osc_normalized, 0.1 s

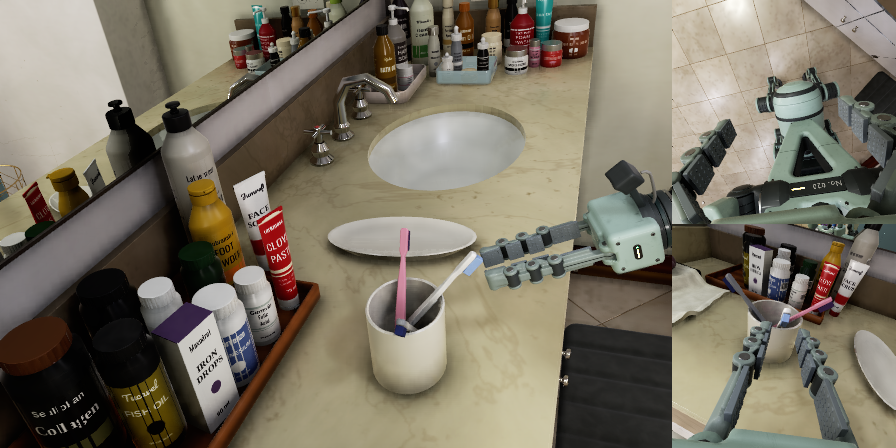R 414 -583 141, 85 -44 -28, -46 -89 -2, 32. L 394 26 249, 0 0 -100, 0 -100 0, 116. Camera 757 -136 559, -27 -81 -53, -91 39 -13

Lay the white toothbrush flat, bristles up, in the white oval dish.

[0.043, -0.019, -0.011, 0.000, 0.000, 0.000, 0.45, 0.000, 0.000, 0.000, 0.000, 0.000, 0.000, -1.00]
